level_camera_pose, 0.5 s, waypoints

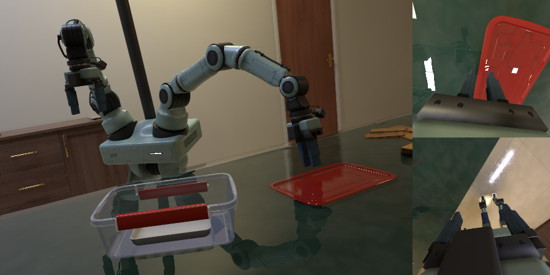R -381 68 1057, 0 100 0, -94 0 34, 94. L 266 296 945, 9 98 -19, 41 -21 -89, 27. Camera 330, -3 19 98, 99 13 0
R405517514500600500406500534094 L567574486509598481541479411027

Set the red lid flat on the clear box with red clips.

L567580486
